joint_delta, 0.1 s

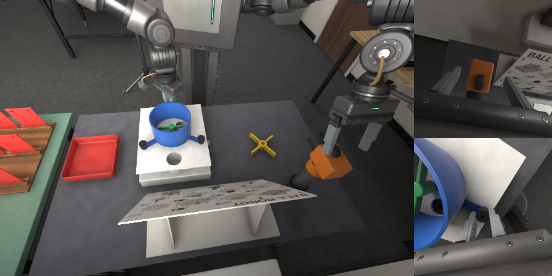R joints 109 1 -116 120 -58 4 59, 388 -38 127, 1 0 -100, -54 -84 0, 25. L joints 125 51 -119 91 -75 2 -36, 610 471 305, 39 12 -91, 29 -96 0, 88. Torso joints 715. Base. Camera 907 162 667, -58 -5 -81, -15 99 5

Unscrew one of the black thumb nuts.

R513491481500526504184475 L500501500502501499501500 T501 B500500500
